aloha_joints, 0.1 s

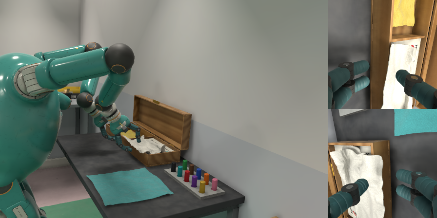R joints 115 75 -126 144 -150 61 115, 419 -228 98, 59 1 -81, -81 0 -59, 36, tips 0 -27 145, 12 26 147, -12 26 147. L joints 127 15 -113 119 -126 75 143, 414 -49 95, 69 -1 -72, 72 0 69, 34, tips 0 27 146, 12 -25 146, -12 -25 146. Torso joints 462. Base. Camera -86 -1373 508, 48 85 -19, 88 -48 6
[2.211, 0.258, -1.981, 2.072, -2.204, 1.308, 2.502, 0.27, 0.000, 0.027, 0.146, 0.012, -0.025, 0.146, -0.012, -0.025, 0.146, 2.015, 1.313, -2.202, 2.507, -2.618, 1.058, 2.000, 0.29, 0.000, -0.027, 0.145, 0.012, 0.026, 0.147, -0.012, 0.026, 0.147, 0.462, 0.000, 0.000, 0.000]

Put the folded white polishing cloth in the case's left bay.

[2.209, 0.249, -1.988, 2.062, -2.210, 1.318, 2.508, 0.27, 0.000, 0.027, 0.146, 0.012, -0.025, 0.146, -0.012, -0.025, 0.146, 1.969, 1.315, -2.165, 2.505, -2.639, 1.083, 1.993, 0.29, 0.000, -0.028, 0.145, 0.012, 0.026, 0.147, -0.012, 0.026, 0.147, 0.461, 0.000, 0.000, 0.000]
